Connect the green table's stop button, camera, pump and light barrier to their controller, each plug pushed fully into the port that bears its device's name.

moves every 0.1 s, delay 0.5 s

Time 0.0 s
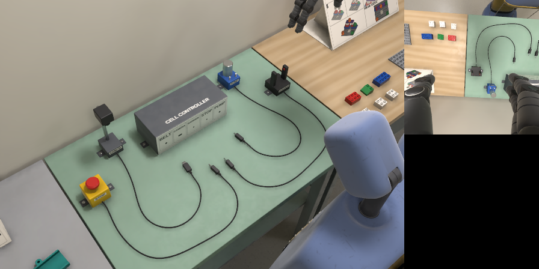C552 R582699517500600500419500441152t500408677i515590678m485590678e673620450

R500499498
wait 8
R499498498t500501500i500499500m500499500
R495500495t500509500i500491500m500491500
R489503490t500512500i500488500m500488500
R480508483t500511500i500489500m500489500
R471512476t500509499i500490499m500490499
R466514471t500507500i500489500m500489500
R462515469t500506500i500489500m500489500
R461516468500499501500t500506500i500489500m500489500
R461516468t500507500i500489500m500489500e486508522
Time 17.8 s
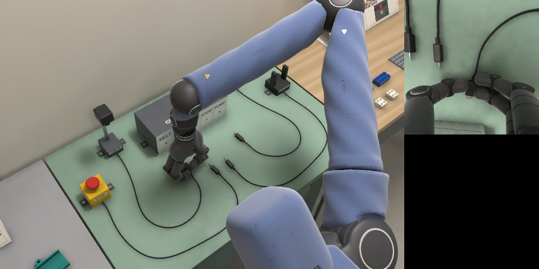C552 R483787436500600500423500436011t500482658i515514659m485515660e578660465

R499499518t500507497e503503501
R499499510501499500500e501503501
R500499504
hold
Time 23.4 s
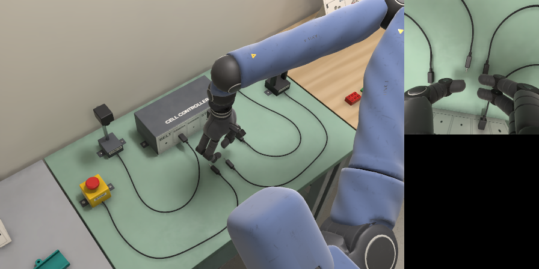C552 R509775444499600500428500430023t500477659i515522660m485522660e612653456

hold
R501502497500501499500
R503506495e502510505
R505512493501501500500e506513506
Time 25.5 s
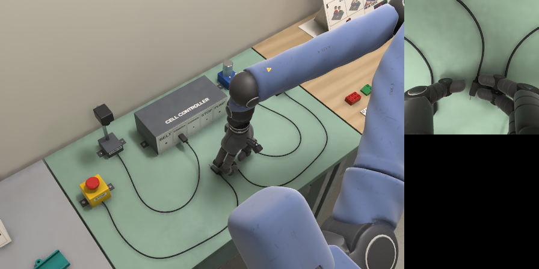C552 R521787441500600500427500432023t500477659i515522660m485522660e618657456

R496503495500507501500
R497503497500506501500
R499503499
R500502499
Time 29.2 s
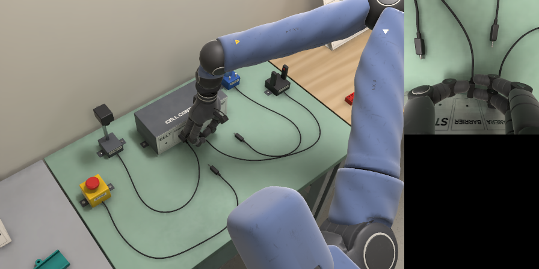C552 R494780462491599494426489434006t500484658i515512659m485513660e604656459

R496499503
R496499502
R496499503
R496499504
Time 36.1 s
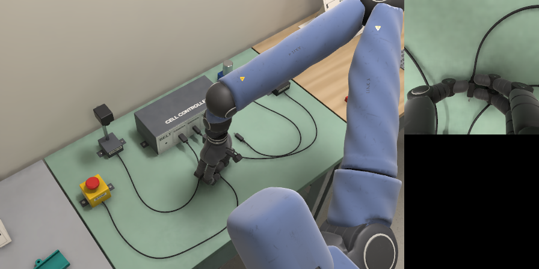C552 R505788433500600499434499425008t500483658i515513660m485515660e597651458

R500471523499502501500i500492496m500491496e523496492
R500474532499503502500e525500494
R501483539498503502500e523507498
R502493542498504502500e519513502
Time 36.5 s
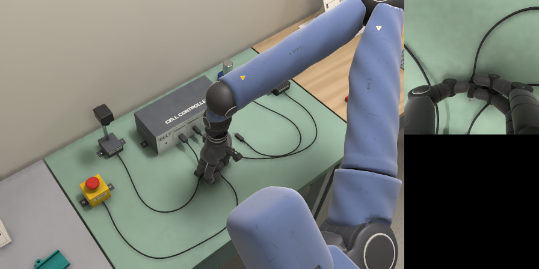C552 R505787433500600499434499425006t500485657i515512659m485514659e598651458

R502498544498504503500e517515503
R501501543498504503500e513515504
R500506536499504502500e508515506
R499512527499503502500
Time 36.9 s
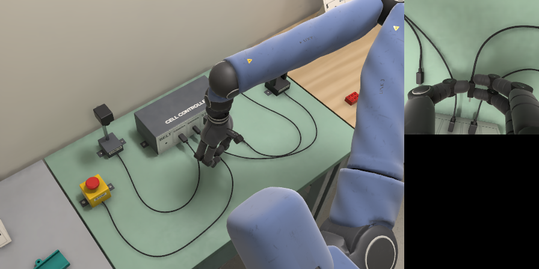C552 R505775443498600498432497427006t500485657i515512659m485514659e607648454

R497512515
R498510505501501501500
hold
R500500499
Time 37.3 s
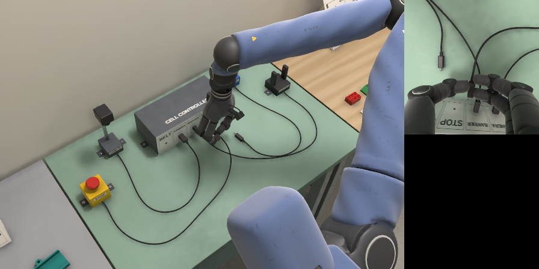C552 R506774463493600494428491431006t500485657i515512659m485514659e615654455

hold
hold
hold
R499499499500502500500
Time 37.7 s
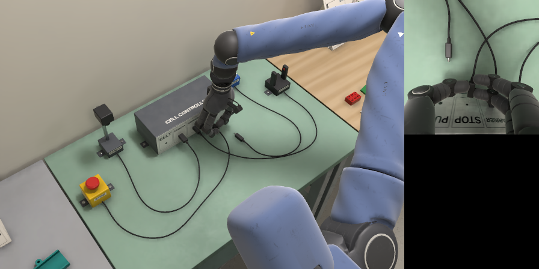C552 R505780471491599493426489433006t500485657i515512659m485514659e615658457

R498499501500503500500
R498499502500503500500
R498499502500503500500
R497498502
R497498503501501500500
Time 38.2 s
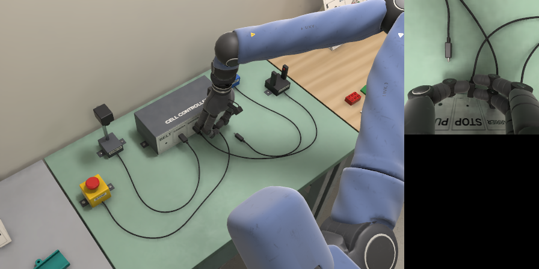C552 R505780471491599493426489434006t500485658i515512659m485514659e615658458

R496498503
R496499503
R496499503
R496499504
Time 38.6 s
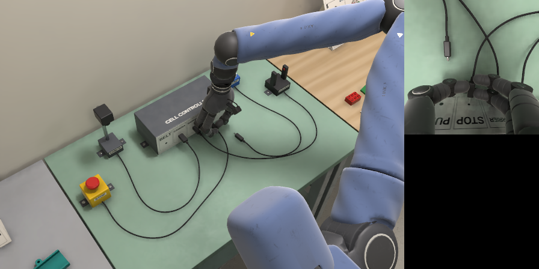C552 R505780472491599493423489437006t500485658i515512659m485514659e614658458

R496499504
R496498503
R496498504
R495499505
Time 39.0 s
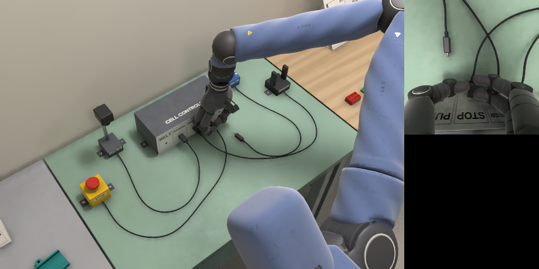C552 R503780474491599494422489438006t500485658i515512659m485514659e613658458

R494499506
R495499505
R500499499
hold
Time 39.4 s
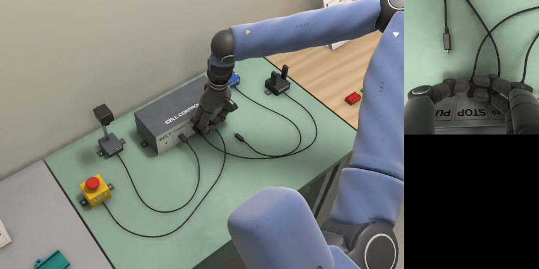C552 R503780475490599494423489438006t500485658i515512659m485514659e612658458

hold
hold
hold
hold
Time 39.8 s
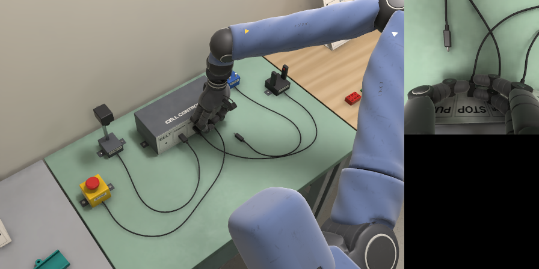C552 R502780476490599494423489437006t500485658i515512659m485514659e611658459

R499499499
hold
hold
R500498499500500500500
hold
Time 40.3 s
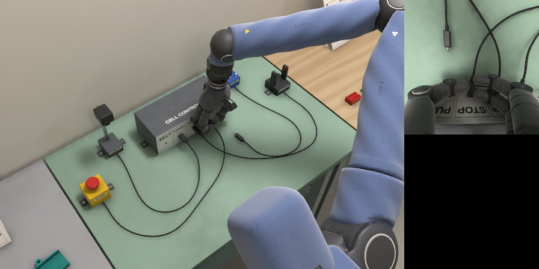C552 R502780476490599494423489437006t500485658i515512659m485514659e611658458

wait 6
Ri500492497
Rt500506497i500496498m500495497
Rt500500499i500502500m500501499
Rt500496501i500506501m500504501
Rt500495501i500507501m500504501
Ri500506501m500504501
Ri500502500m500504500
hold
R500497498
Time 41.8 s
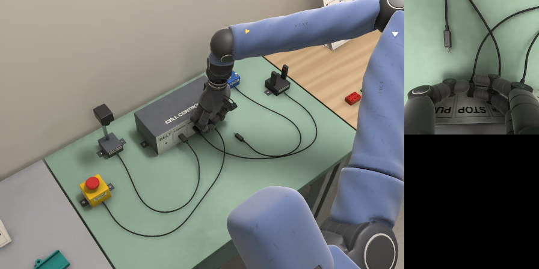C552 R502780476490599494423489437007t500484658i515513659m485514660e611657458

R500491497
R504485496500500499500m500501501
R519482492500499498500t500501500m500499500
R534484487501496497500t500498500i500503500m500502500
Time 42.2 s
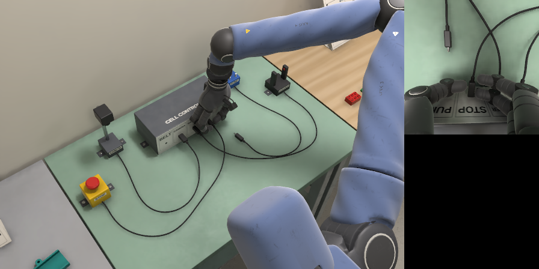C552 R502780476490599494423489437017t500480659i515519660m485518660e612658458

R543493485503493496500
R542503486504491495500m500502500e525504492
R531506489503491494500e514504497
R518504493502493495500t500499500
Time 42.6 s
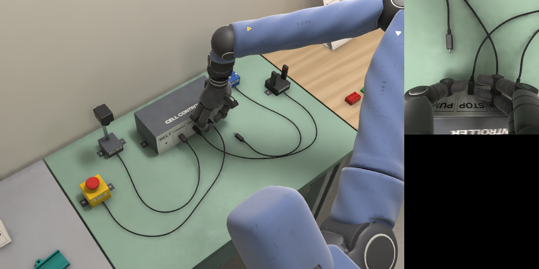C552 R504776475491599494423489437018t500479659i515519660m485520660e613656457

R507501496
R502500498501499498500
R501499498
hold
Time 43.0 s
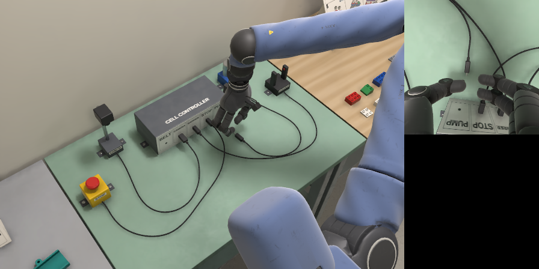C552 R521775469497600498430496429022t500478659i515522660m485522660e625655452

hold
R500499499
R501503497
R502509495500499501500
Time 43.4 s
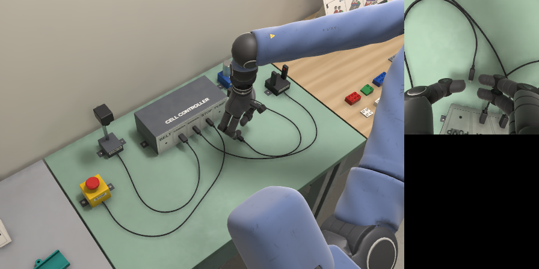C552 R524776468500600500433500426022t500477659i515522660m485522660e626655451

R504518493
R506524492
R503521494
R501514497
R500507498
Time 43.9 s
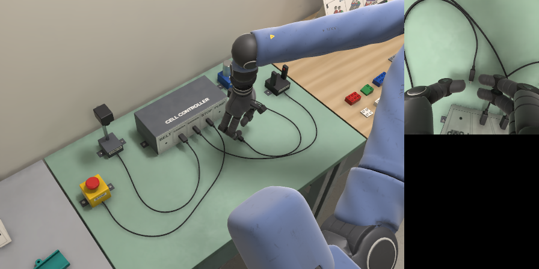C552 R525777468501600500433500426022t500477659i515522660m485522660e626655452

R500504499
R500502499
hold
hold
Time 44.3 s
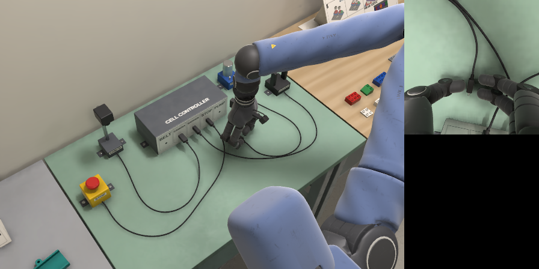C552 R527786466500600499434500425022t500477659i515522660m485522660e626659454

Rt500504500i500496500m500496500
Ri500495500
Rt500504500
Rt500503501i500496501m500496501
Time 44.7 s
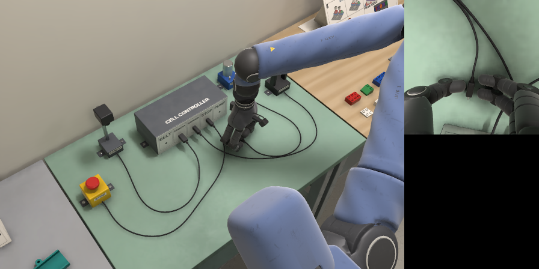C552 R527788466500600500434500425022t500477658i515522660m485522660e626660454

Ri500496501m500496501
Rt500503501i500496501m500496501
Rt500503500i500495500m500495500
Rt500504500i500495500m500495500
Rt500500499i500499499m500499499
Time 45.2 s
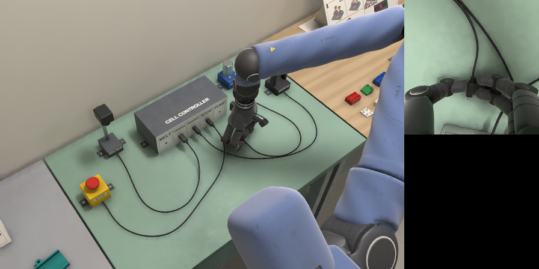C552 R527788466500600500434499425015t500481658i515518659m485519659e626660454

Rt500504497i500496498m500497498
Rt500508495i500493496m500494496
Rt500509495m500493496
R500499499t500509495i500492496m500492496
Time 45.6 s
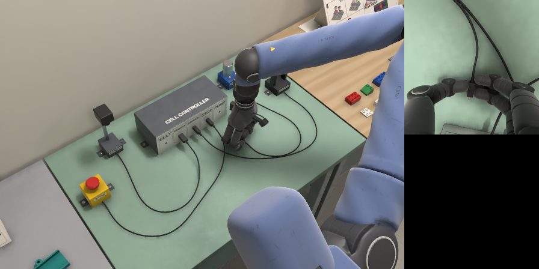C552 R527788466500600500434499425009t500483659i515514660m485515660e626660454

R500496499m500492497
R499492499
R496485502500501501500t500509496e505501498
R493480507499502502500e505501498
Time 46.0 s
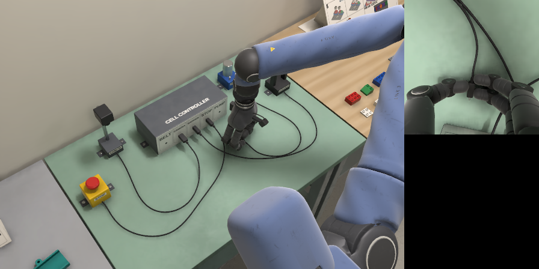C552 R527788466500600499434499425007t500484657i515513659m485514659e626660454

R487481516498504503500
R481485524497505503500
R481492524496506503500
R483497520497506504500
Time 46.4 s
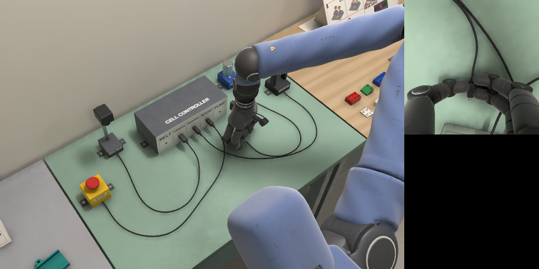C552 R527787466500600499434499425006t500484657i515512659m485514659e626660454

R489500513498504503500
R494499507500502502500
R497498502
hold
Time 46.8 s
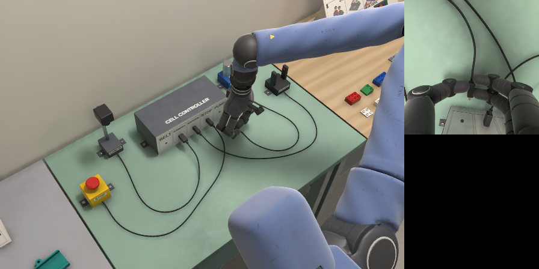C552 R521780473496600497430495429006t500484658i515512659m485514659e625658454

hold
R500499499
hold
R499500501500503500500
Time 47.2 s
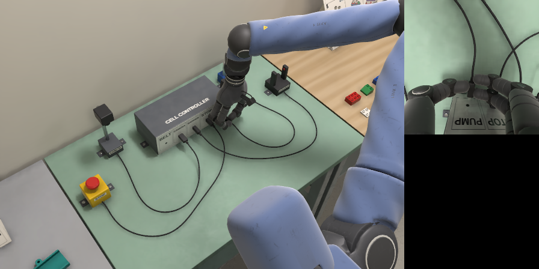C552 R516780480492599493426489434006t500484658i515512659m485514659e623659455

R498500503500505500500e502507503
R497499504
R497499503500501500500
R496498503
R496498503
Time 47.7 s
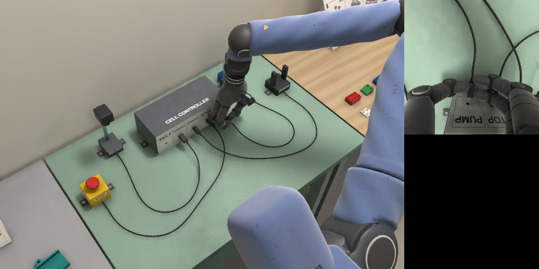C552 R516780480491599494425489434006t500484658i515512659m485514659e623659455

R496498503
R496499503
R496499504
R496498505
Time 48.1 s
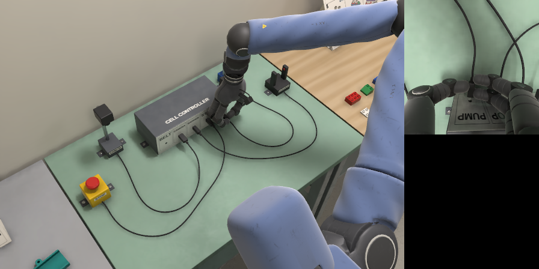C552 R515780482491599494423489437006t500484658i515512659m485514659e622660456

R495498506
R495499505t500510495i500492497m500491496
R500499499
hold
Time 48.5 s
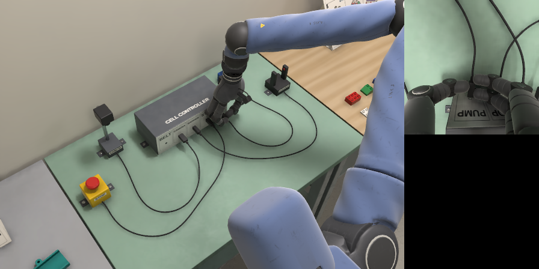C552 R514780483491599494423489437006t500484658i515512659m485514659e621660456

hold
hold
hold
hold
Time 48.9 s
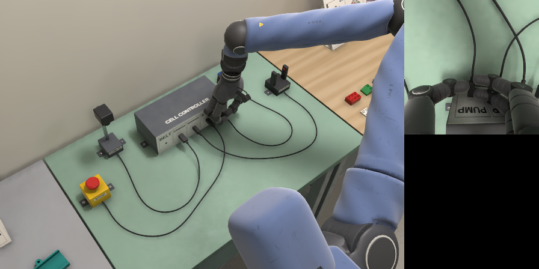C552 R513780484490599494423489437006t500485658i515512659m485514660e620660457

hold
R499499499
hold
hold
R500498499
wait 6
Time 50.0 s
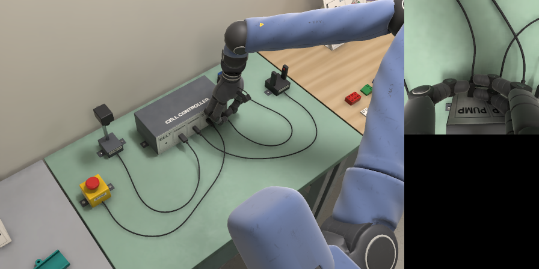C552 R513780484490599494423489437006t500485658i515512659m485514660e620660456

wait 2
Rt500506497i500496498m500494497
Rt500500499i500503500m500500499
Rt500496500i500507500m500504500
Rt500495501i500507501m500505500
Ri500506501
Ri500502500m500504500
hold
R500497498m500503501
R500493497
R500488495
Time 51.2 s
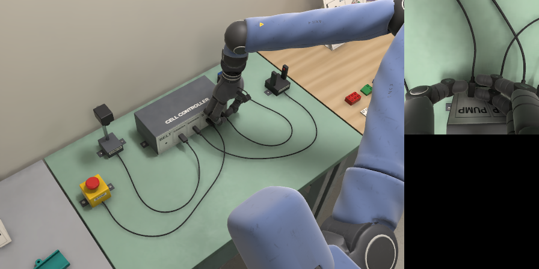C552 R513780484490599494423489437014t500481658i515518660m485517660e620660456

R502479488m500499500
R504473478t500495500i500505501m500504500
R505472467t500487500i500514501m500512500
R505474460500500499500t500485501i500515501m500514500
R505475457500501498500i500512500m500511500e509492491
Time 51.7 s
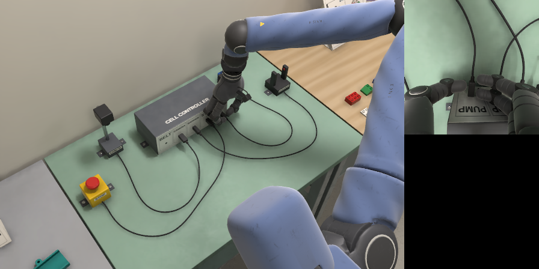C552 R513779484490599494423489437018t500479659i515519660m485520660e621659456

R505476456501502497500e506490491
R506476456502502496500t500498500e502485490
R506476457501501495500e498482490
R504478460501501495500t500500499e495476486
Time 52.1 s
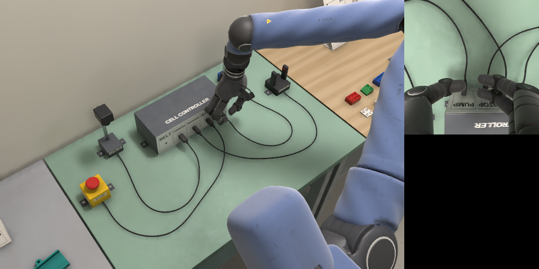C552 R515769475490599494423489437026t500475659i515523660m485523660e625655452

R503481466501502496500e492469481
R503486476501502497500e494476484
R502491485500501498500
R501497493
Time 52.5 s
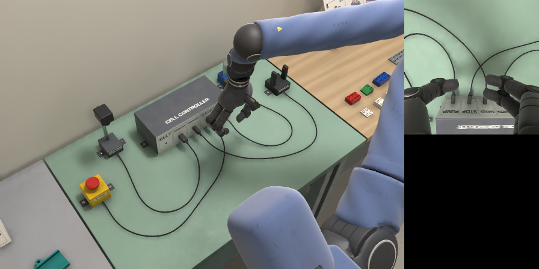C552 R517759457493600497421493439048t500464660i515535660m485534660e629649447

R500498498
hold
hold
hold
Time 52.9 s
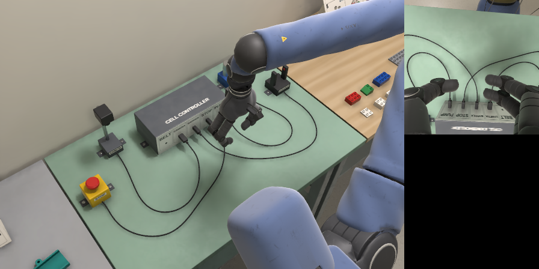C552 R519751443499600500419499441049t500464659i515535660m485534660e626637440

hold
hold
hold
hold
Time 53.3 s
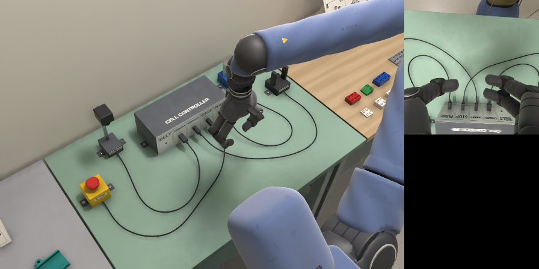C552 R519751442500600500419499441049t500464659i515535660m485534660e625636439

hold
hold
hold
hold
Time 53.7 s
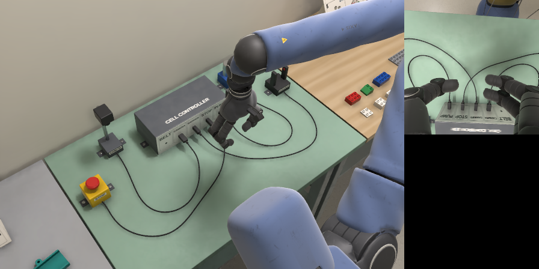C552 R519751442500600499419499441049t500464659i515535660m485534660e625636439

hold
hold
hold
hold
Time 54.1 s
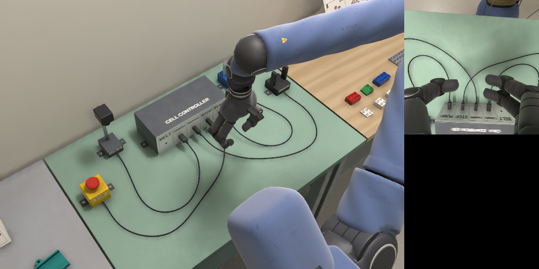C552 R519751442500600499419499441049t500464659i515535660m485534660e625636439

done
